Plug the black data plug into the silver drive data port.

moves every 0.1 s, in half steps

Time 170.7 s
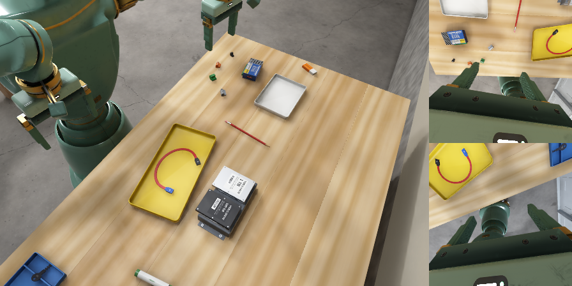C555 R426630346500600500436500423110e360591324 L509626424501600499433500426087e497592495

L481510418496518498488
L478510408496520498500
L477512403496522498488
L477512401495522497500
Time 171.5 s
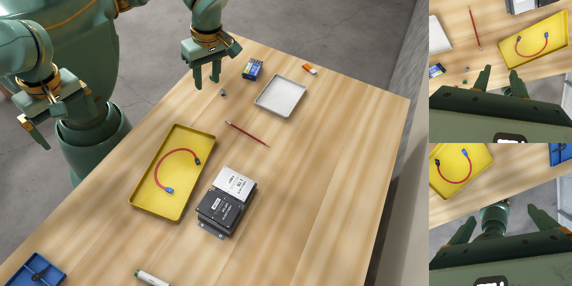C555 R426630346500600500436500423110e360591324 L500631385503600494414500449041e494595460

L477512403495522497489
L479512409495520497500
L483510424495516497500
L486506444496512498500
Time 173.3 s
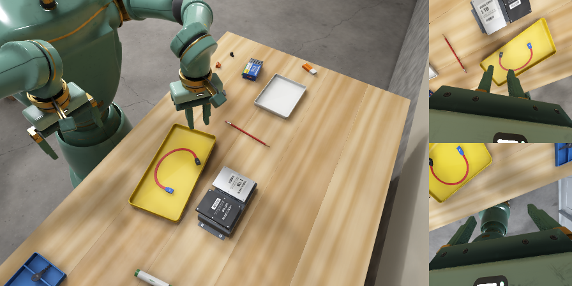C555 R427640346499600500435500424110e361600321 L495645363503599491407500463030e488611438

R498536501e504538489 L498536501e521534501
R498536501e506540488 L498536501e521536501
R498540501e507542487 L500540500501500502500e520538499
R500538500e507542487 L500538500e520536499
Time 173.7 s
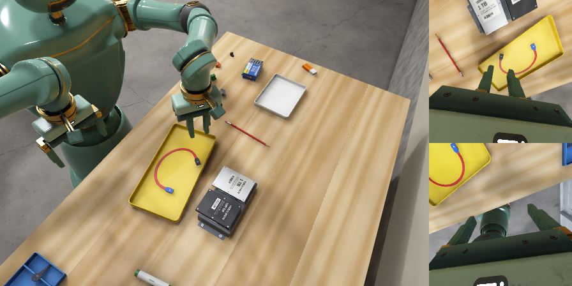C555 R427649346499600500436500424110e362609318 L496653363503600491407500463030e492618438

R498538501e507544487 L498538501e521536501
R498540501e509546485 L498540501e522538503
R498538501e509544485 L500540500e521534501
R498538501e509544485 L498538501e521534501
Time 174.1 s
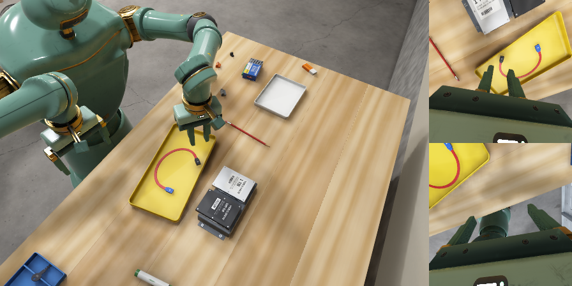C555 R427657346499600500436500423110e364618316 L496662363503600491407500463030e497626438

R498538501e509546485 L497538502e521536501
R498540501e509546485 L498538501e521534501
R498542501e510550484 L498540501e521534501
R497544502e510552484 L498544501e521536501
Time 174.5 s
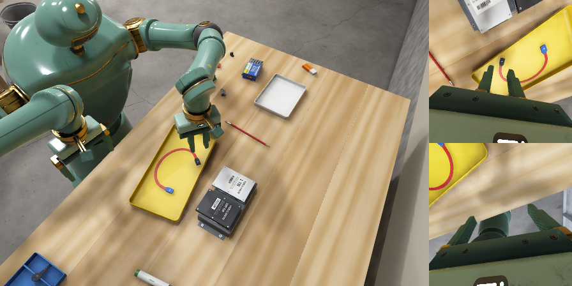C555 R427666346500600500436500424110e366628312 L495670363503600491407500463030e501633438

R497540502e510550484 L497538502e520532502
R495530504e512546486 L495528504499500498500e517526502
R497516502499500498500e508530491 L495514504e510512503
R495506504 L495502504e504502505
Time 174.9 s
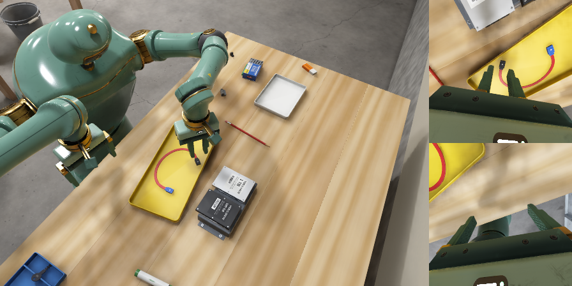C555 R427672346500600500436500423110e368637309 L495677363504599490407500463030e505639439

Le498494501
R498500501
hold
hold
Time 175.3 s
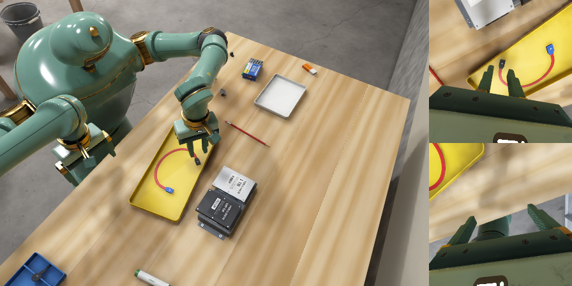C555 R426672346500600500436500424110e368638309 L495677363504599490407500463030e504638439

L497504502500500500493
L492510503
L492518503
L494524502
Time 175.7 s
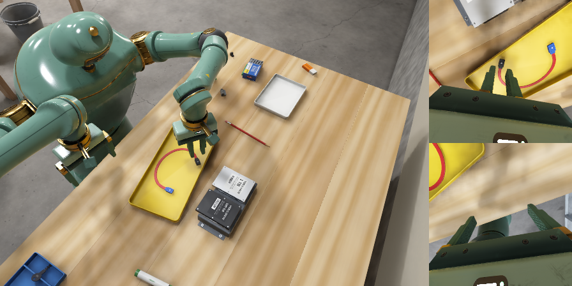C555 R426672346500600500436500424110e368638309 L494679364504599490407500463023e505639440

L496528501
L498530501
L498528501
L500524500
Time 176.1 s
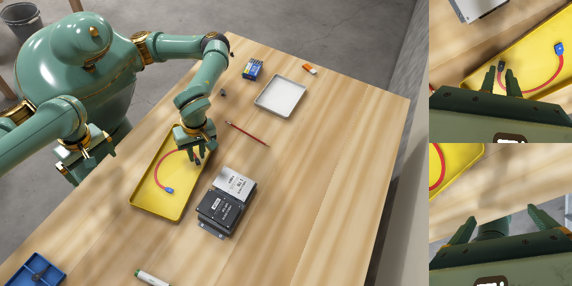C555 R426672346500600500436500424110e368638309 L493685364504599490407500463023e507642440

L500518500
L498510501
L500504503
hold
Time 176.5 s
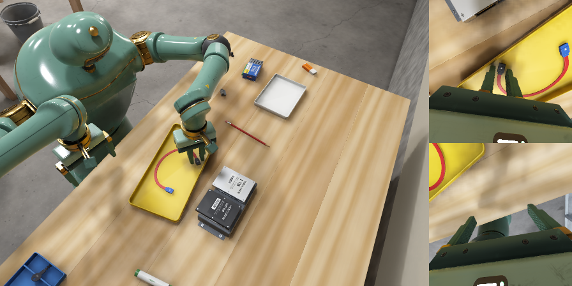C555 R426672346500600500436500424110e368638309 L493688364504599490407500463023e507644440

hold
hold
L498502501
L498504501
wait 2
L498500501
L498494501500500500478
hold
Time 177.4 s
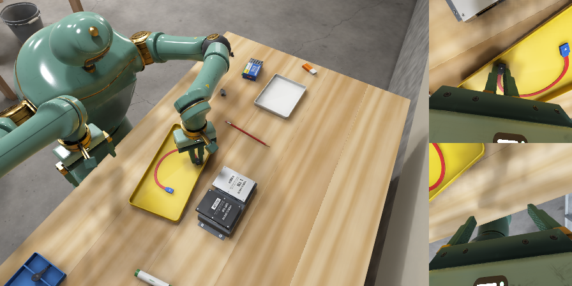C555 R426673346500600500436500424110e368638309 L494687364504599490407500463013e507644440

hold
hold
L500496500
L500486500500496500500
L499474498500490500500
